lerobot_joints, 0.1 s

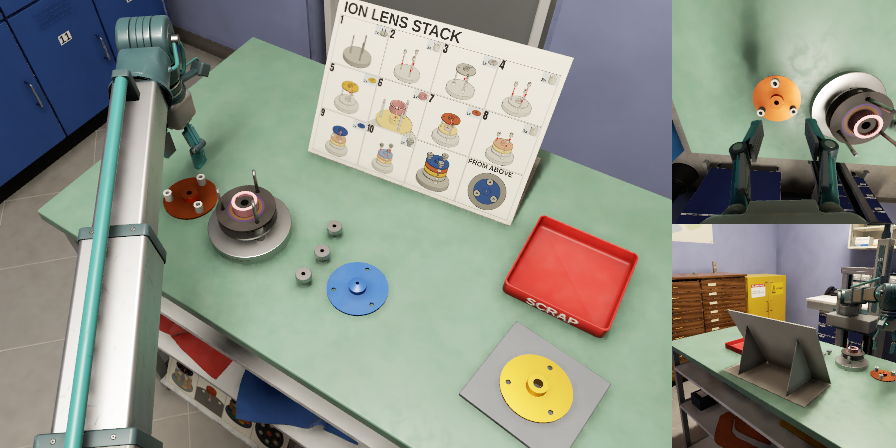R joints -38 100 202 202 0 -100 30, 725 520 123, 0 0 -100, 13 -99 0, 54. Torso joints 574. Camera 273 -124 845, 50 36 -78, 55 -83 -3
{"j1.pos": -37.6, "j2.pos": 99.8, "j3.pos": 201.9, "j4.pos": 201.9, "j5.pos": -0.1, "j6.pos": -99.6, "j7.pos": 30.0, "grip.pos": 56, "t1.pos": 573.7}

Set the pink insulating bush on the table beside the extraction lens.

{"j1.pos": -35.3, "j2.pos": 103.1, "j3.pos": 194.0, "j4.pos": 194.0, "j5.pos": -0.1, "j6.pos": -103.0, "j7.pos": 27.6, "grip.pos": 56, "t1.pos": 573.6}
